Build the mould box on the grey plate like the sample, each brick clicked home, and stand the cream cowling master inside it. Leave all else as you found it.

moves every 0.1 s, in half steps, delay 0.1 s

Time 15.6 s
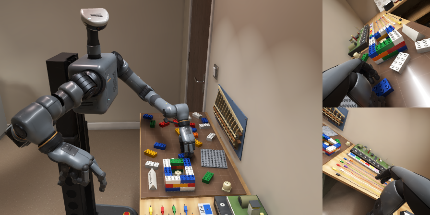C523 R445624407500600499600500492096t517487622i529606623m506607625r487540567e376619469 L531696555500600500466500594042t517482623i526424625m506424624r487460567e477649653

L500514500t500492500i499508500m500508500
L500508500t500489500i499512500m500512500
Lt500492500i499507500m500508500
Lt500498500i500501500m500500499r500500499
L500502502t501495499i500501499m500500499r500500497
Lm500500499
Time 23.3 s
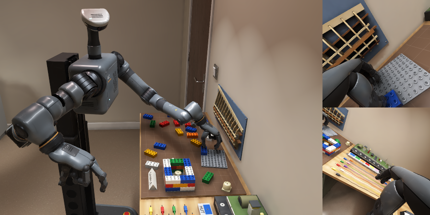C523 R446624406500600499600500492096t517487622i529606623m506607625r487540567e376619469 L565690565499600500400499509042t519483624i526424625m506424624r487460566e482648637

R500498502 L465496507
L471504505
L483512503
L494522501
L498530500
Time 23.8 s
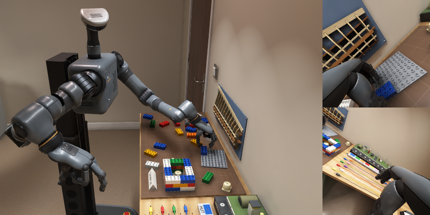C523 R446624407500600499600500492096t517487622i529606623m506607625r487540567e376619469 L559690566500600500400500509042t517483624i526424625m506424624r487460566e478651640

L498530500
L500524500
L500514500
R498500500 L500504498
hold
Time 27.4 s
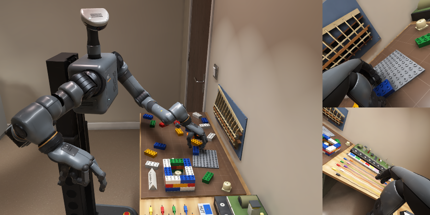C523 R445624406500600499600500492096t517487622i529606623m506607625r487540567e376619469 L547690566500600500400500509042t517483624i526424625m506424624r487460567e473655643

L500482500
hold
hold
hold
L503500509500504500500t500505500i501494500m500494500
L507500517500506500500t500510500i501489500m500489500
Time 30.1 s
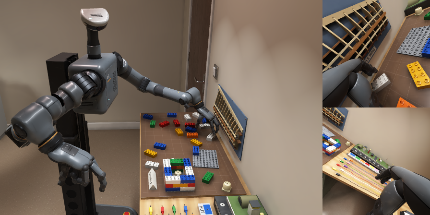C523 R445624407500600499600500492096t517487622i529606623m506607625r487540567e376619469 L567690610500600500413500550096t517513622i529398625m506393625r487460567e472642673

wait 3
L502508500500502500500
L506518501
L504528501
L502532502
L500528502
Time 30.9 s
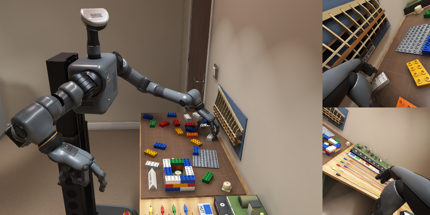C523 R445624407500600499600500492096t517487622i529606623m506607625r487540567e376619469 L567695610500600500414500550096t517513622i529398625m506393625r487460567e472643672

L500522502t500491502i500501500m500503500
L500514500t500485502i499506500m500508500
L500510500t500483502i500498500m500511500
Lt500488500m500511500
Lt500490500m500511500
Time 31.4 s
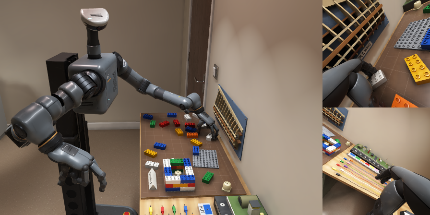C523 R445624407500600499600500492096t517487622i529606623m506607625r487540567e376619469 L567699610500600500414500550080t517498624i529399625m506402625r487460567e472644671

Lt500489500m500512500
Lt500491500m500512500
Lt500494500m500512500
Lt500497500m500511500
Lm500505500
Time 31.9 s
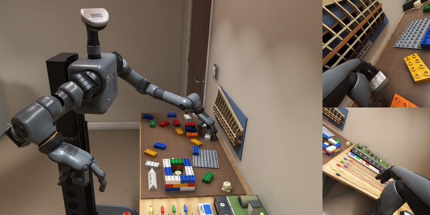C523 R445624407500600499600500492096t517487622i529606623m506607625r487540567e376619469 L567699610500600500414500550060t517485624i529396624m506420625r487460567e472644671

Lt500499500m500504500
Lt500499500
Lt500498500
hold
Lt500498500
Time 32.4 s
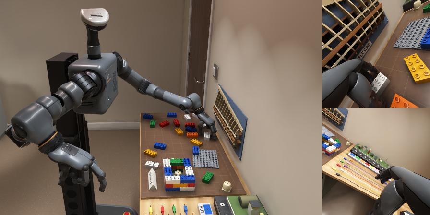C523 R445624407500600499600500492096t517487622i529606623m506607625r487540567e376619469 L567699610500600500414500550056t517483624i529396624m506425625r487460567e472644671

Lt500498500
Lt500499499i500504501m500502499r500500499
Lt500501500m500501500r500500501
Lt500499500i499509501r500500501
Li499512500m500499500r500500501
hold
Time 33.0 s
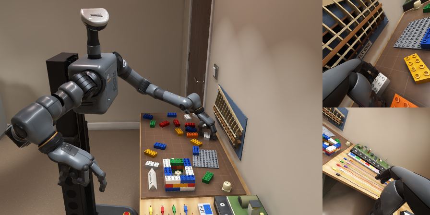C523 R445624407500600499600500492096t517487622i529606623m506607625r487540567e376619469 L567699610500600500414500550051t517482624i528401625m506427625r487460567e472644671

Li499509499
Lt500497500i499510500m500503500
Lt500492500i499512500m500509500
Lt500490500i499512500m500511500
Lt500495500i499512500m500505500
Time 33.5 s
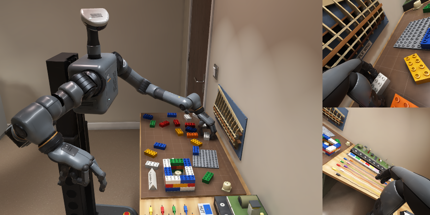C523 R445624407500600499600500492096t517487622i529606623m506607625r487540567e376619469 L567699610500600500414500550037t517478624i527419625m506429625r487460567e472644671

Lt500499499i500501500m500501499
Lt500494498m500502498r500500498
Lt501492498i500499499r500500497
Lt501492498i500502499m500504499
Lt501493499i500503499r500500497
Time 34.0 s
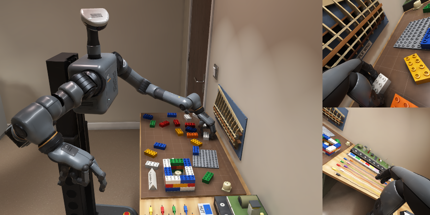C523 R445624407500600499600500492096t517487622i529606623m506607625r487540567e376619469 L567699610500600500414500550031t517475623i526423625m506432624r487460565e472644671

Lm500505499r500500497
Li500503500r500500497
Lt500495499i500502500m500503499
Lt500498500i500501500m500501500r500500501
Lt500501500i500499500m500499500r500500502
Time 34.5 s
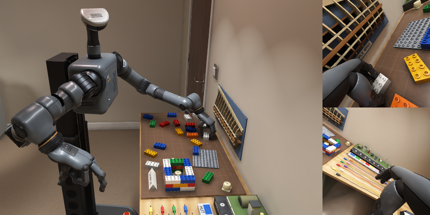C523 R445624407500600499600500492096t517487622i529606623m506607625r487540567e376619469 L567699610500600500414500550031t517475624i526424624m506432625r487460561e472644671

Lt500501500i500498500m500498500
Lt500502500i500497500m500498500
Lt500502500i500497500m500497500
Lt500507500i501495500m500493500r500500501
Li500497500m500492500r500500502
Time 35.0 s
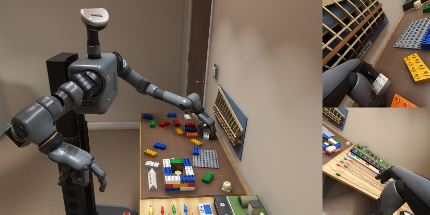C523 R445624407500600499600500492096t517487622i529606623m506607625r487540567e376619469 L567699610500600500414500550039t517479624i527420624m506427625r487460563e472644671

Li500499500r500500502
Li500502500r500500502
L500500500500498500500t500501500i500504500
L498500500500488500500r500500501
L498500498500478500500i500503500m500501500
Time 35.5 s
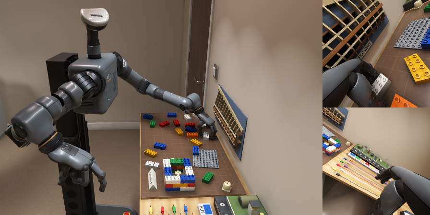C523 R445624407500600499600500492096t517487622i529606623m506607625r487540567e376619469 L567699610500600500412500547046t517484624i526421624m506421625r487460566e471645670

L501500496500470500500
L501500496500466500500t500499500i500502500m500502500
L499500496500466500500t500496499m500502499e495516481
L499500496498470500500t500499500m500501500
L500500498500482500500
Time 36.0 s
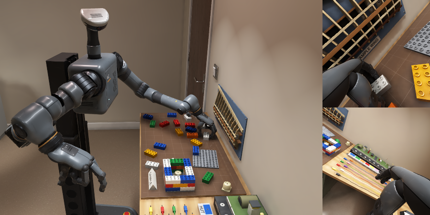C523 R445624407500600499600500492096t517487622i529606623m506607625r487540567e376619469 L567699609500600500402500522042t517482623i526423625m506424624r487460566e470649666

hold
L502500500500500500500
L500500500t500497500i500502500m500503500
Lt500492500i499508500m500509500
Lt500488500i499511500m500512500
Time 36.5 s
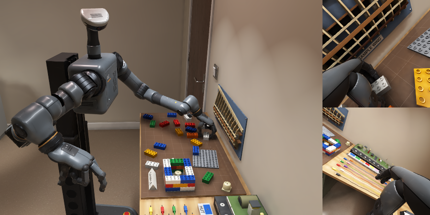C523 R445624407500600499600500492096t517487622i529606623m506607625r487540567e376619469 L567699609500600500401500517037t516480624i526426625m506427625r487460566e469650665

Lt500495500i499506500m500505500
Lt501496499i500501500m500501499r500500499
Lt501494498m500502498r500500497
Li500501499
Lt501493499i500504499m500505499r500500497
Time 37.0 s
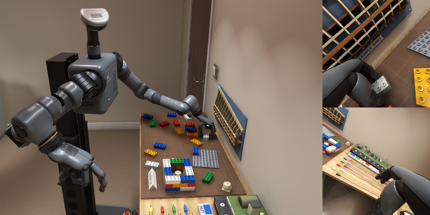C523 R445624407500600499600500492096t517487622i529606623m506607625r487540567e376619469 L567699609500600500401500517028t517475623i526430625m506431624r487460564e469650665

Lr500500497
hold
Lt500493499m500504499r500500497
L500496500
L498484498
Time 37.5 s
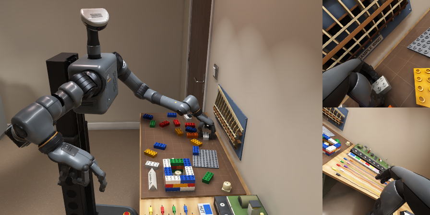C523 R445624407500600499600500492096t517487622i529606623m506607625r487540567e376619469 L567699609500600500401500517028t517476624i526431624m506432625r487460560e469650665

L498472489r500499499
L486466463
L472464431500498500500
L464470407r500499499
L460480396
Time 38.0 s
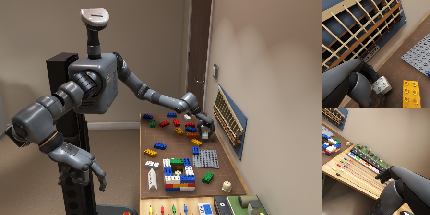C523 R445624407500600499600500492096t517487622i529606623m506607625r487540567e376619469 L563691598500600499401500516028t517476624i526431624m506432625r487459559e471651662

L457488390e515508442
L457492390500498500500e516506438
L458496392
L458498394
L461500401e511498433
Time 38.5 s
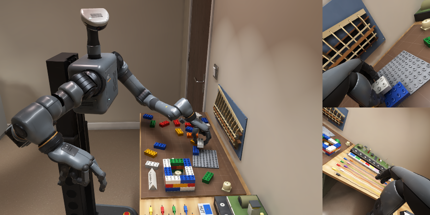C523 R445624407500600499600500492096t517487622i529606623m506607625r487540567e376619469 L552688565500600500401500515028t517476624i526431624m506432625r487458558e475654642

L463504411500498502500e524484449
L474506433e531476470
L484506459e527478486
L493504483e515486494
R502498502 L498500498500500500500
